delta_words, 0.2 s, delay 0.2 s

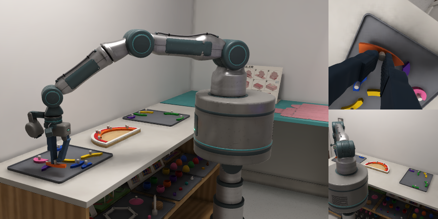R -404 510 1311, 0 100 0, -97 0 25, 10. Base. Camera 1332, 0 23 97, 100 -2 0

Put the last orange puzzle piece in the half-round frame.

R up 3 tipaway 0 close 1 B500500500
